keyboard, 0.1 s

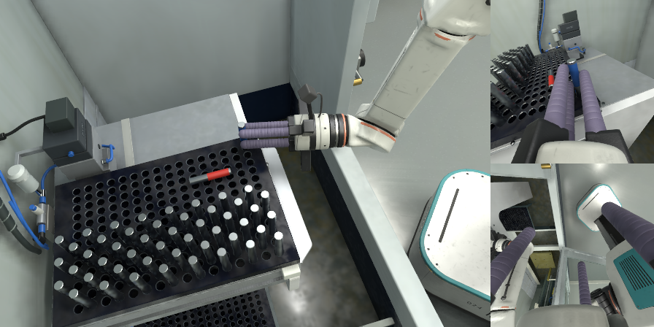R 398 369 716, 0 100 0, 51 0 86, 116. L -51 595 459, -100 1 1, 1 0 100, 22. Camera 660, -7 83 55, 100 9 0

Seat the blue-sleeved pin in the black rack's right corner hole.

R> d1 L> f1 x21
